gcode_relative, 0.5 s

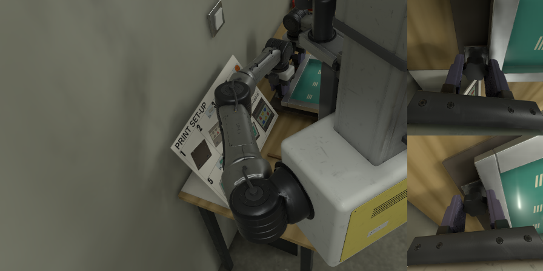R 669 -310 81, 0 0 -100, -92 -40 0, 35. L 565 -163 81, 0 0 -100, -92 -40 0, 35. Base. Camera -281 374 1041, 64 -15 -75, -44 -87 -20

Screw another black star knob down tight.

T1 G91 G1 X0.0 Y0.0 Z0.0 A0.0 B0.0 C-0.4 S46.1
T2 G91 G1 X0.0 Y0.0 Z0.0 A0.0 B0.0 C0.1 S46.0
